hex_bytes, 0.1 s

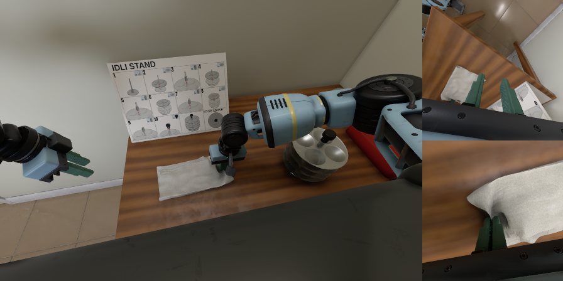R 44 547 284, -8 100 -1, -97 -8 -21, 2. L -331 389 202, 21 97 16, -58 -1 81, 29. Base. Camera 562, 0 80 60, 100 0 0

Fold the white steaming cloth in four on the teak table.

8067FD7BC82180B7FEF33800800800800800800BBD800800800
